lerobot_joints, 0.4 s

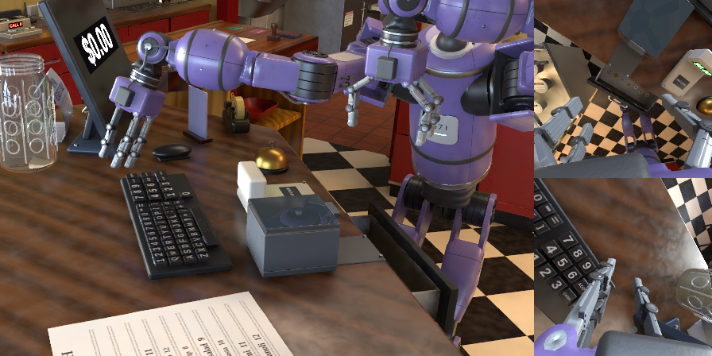R joints 121 21 101 81 103 78 98, 652 -562 210, 35 -21 -91, 3 -97 23, 40. L joints 143 55 -90 88 -60 94 -118, 563 20 357, 0 0 -100, 0 -100 0, 128. Torso joints 445. Camera 1717 386 759, -81 -43 -39, -49 87 5
{"right_j1.pos": 120.6, "right_j2.pos": 21.5, "right_j3.pos": 101.2, "right_j4.pos": 80.8, "right_j5.pos": 102.7, "right_j6.pos": 78.2, "right_j7.pos": 98.2, "right_grip.pos": 31, "left_j1.pos": 143.0, "left_j2.pos": 54.9, "left_j3.pos": -89.9, "left_j4.pos": 87.7, "left_j5.pos": -59.7, "left_j6.pos": 94.2, "left_j7.pos": -117.6, "left_grip.pos": 100, "t1.pos": 445.3}

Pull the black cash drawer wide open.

{"right_j1.pos": 121.7, "right_j2.pos": 21.9, "right_j3.pos": 100.2, "right_j4.pos": 80.3, "right_j5.pos": 101.7, "right_j6.pos": 79.1, "right_j7.pos": 98.7, "right_grip.pos": 31, "left_j1.pos": 143.0, "left_j2.pos": 54.9, "left_j3.pos": -89.9, "left_j4.pos": 87.8, "left_j5.pos": -59.7, "left_j6.pos": 94.2, "left_j7.pos": -117.6, "left_grip.pos": 100, "t1.pos": 445.4}
